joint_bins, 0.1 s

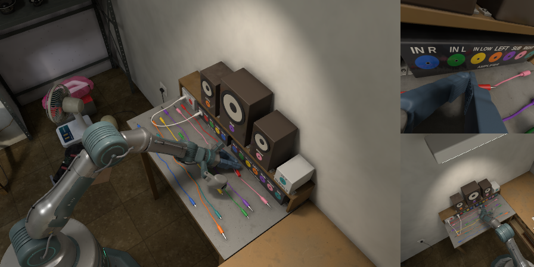R joints -19 46 95 65 -28 136, 790 153 21, 81 -17 -56, -20 -98 0, 0. Torso joints 23. Base. Camera 456 -517 1167, 16 60 -78, 95 -30 -3

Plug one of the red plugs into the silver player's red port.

128 124 132 134 130 123 0 128 128 128 128
